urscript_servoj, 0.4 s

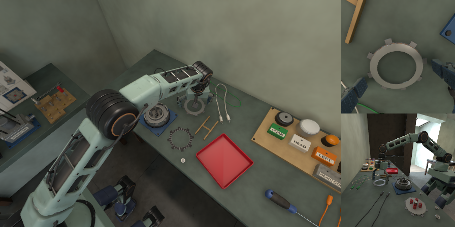R joints 2 57 -1 58 12 58 126, 720 14 11, 14 15 -98, -72 70 1, 138. Torso joints 300. Base. Camera 316 -253 689, 35 41 -84, 66 -75 -9
servoj([0.0354, 0.9963, -0.0180, 1.0101, 0.2061, 1.0127, 2.1979])
rq_move(0)
set_torso([0.300])
set_base([0.000, 0.000, 0.0000])

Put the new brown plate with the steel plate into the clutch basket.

servoj([0.0347, 1.0035, -0.0188, 1.0185, 0.2086, 0.9968, 2.1984])
set_base([0.000, 0.000, -0.0002])
